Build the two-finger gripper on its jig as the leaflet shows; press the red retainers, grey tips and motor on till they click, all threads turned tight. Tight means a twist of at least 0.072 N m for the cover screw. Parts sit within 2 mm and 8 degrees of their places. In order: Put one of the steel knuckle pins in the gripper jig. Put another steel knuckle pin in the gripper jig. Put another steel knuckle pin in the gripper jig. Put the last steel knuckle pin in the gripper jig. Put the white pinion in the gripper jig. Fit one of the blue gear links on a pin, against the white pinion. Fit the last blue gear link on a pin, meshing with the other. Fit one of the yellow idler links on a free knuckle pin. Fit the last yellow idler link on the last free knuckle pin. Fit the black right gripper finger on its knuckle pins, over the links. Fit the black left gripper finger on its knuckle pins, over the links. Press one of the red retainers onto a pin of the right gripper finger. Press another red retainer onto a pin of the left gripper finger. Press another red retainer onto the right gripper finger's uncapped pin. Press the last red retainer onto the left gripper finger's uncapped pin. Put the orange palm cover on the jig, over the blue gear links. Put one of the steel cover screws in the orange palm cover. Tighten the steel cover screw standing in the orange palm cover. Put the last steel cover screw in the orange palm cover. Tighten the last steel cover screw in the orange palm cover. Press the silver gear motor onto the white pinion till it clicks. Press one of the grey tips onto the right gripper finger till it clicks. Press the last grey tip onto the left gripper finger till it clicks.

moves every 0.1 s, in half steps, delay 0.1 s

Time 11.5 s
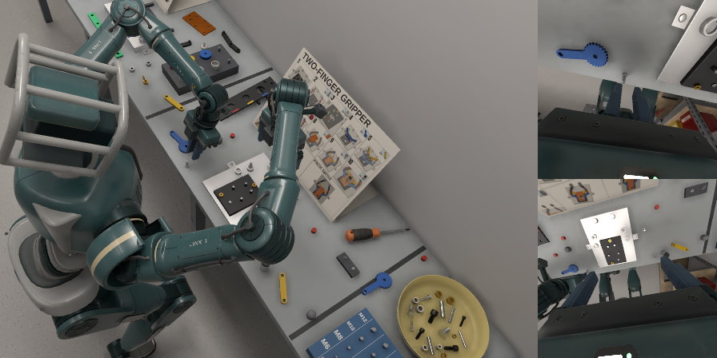C558 R533732412499600499556500417110e521688339 L478786446477596485554500416020e436710501

L482528500
L494524501
L500514500
hold
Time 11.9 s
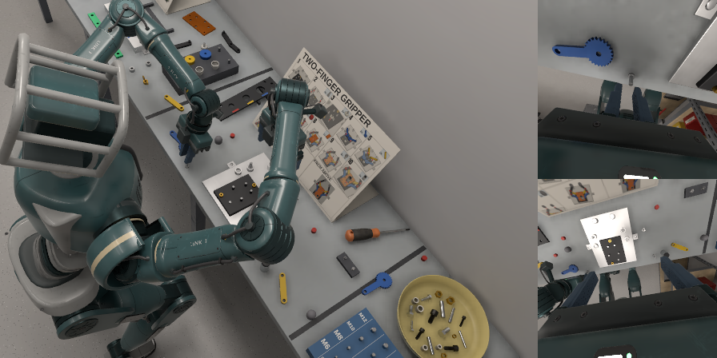C558 R533732412499600499556500417110e521688339 L476790446476596484554500416020e436712502

hold
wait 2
L504508498
L505518493
L504524496
